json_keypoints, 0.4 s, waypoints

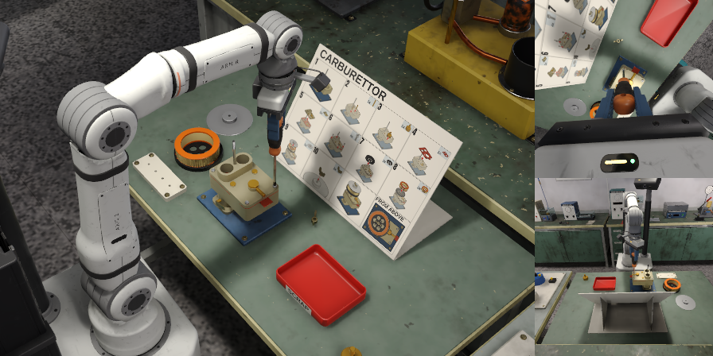R 460 39 277, -1 0 -100, -80 -61 1, 31. Base. Camera -184 -829 1292, 40 55 -73, 81 -58 0
{"arm": {"points": [460.6, 39.0, 397.4, 480.0, 53.9, 277.2, 439.5, 23.1, 277.6]}, "base": [0.0, 0.0, 0.000]}

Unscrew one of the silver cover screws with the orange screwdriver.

{"arm": {"points": [463.7, 41.8, 394.3, 461.4, 51.1, 274.3, 463.3, 31.2, 274.3]}, "base": [0.1, 0.0, 0.000]}
